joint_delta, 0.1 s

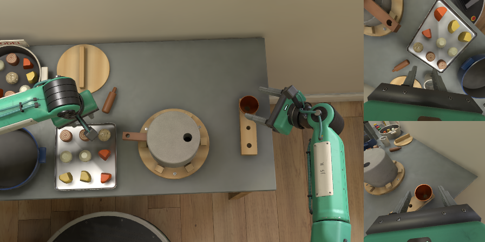R joints 33 48 -42 67 -69 63 -86, 640 -358 82, 22 74 -63, 96 -28 1, 72. L joints 41 27 -63 103 49 -98 102, 501 90 95, -1 -1 -100, -63 77 0, 40. Torso joints 777. Base. Camera 278 -223 1348, 21 4 -98, 20 -98 0

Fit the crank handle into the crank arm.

L525494451494458518445500 B500500500
